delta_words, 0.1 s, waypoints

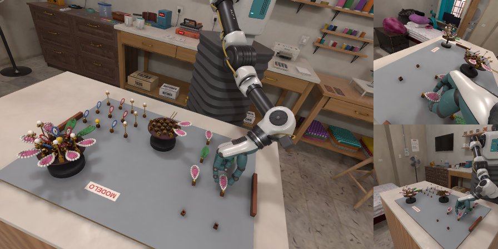R 181 435 336, -6 93 -37, -99 -2 11, 13, tips 15 27 124, 15 66 125, 7 44 71, -10 40 63, -22 39 57. Base. Camera 475, 10 60 79, 99 -16 0

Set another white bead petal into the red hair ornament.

R up 8 away 1 tipaway 0 close 4t500502500i500497500m500500500r500500500l500500500 B500500500
